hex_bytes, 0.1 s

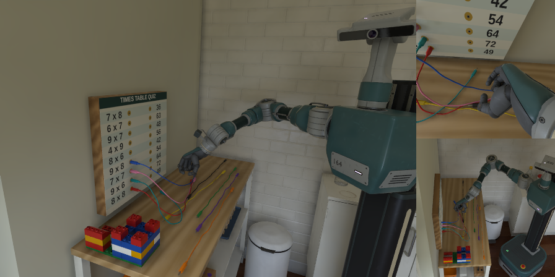R -71 421 941, -18 89 -41, -76 14 63, 11, tips 17 29 106, 17 65 108, 7 44 74, -10 40 66, -22 39 59. Base. Camera 511, 1 26 97, 100 -5 0

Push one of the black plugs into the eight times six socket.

7297E38398097606D0E2A800800800800800800800800800800800800800800800800800800
